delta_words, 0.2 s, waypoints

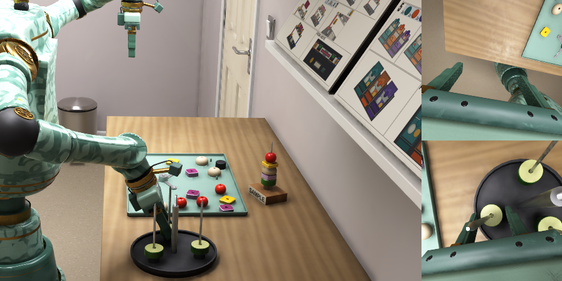R -61 728 1415, 46 89 6, 15 -1 -99, 53. L -227 469 2125, 0 100 0, 12 0 -99, 110. Base. Camera 771, 2 34 94, 100 -5 0

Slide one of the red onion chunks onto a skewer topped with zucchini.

R left 23 up 11 away 2 L right 0 B500500500
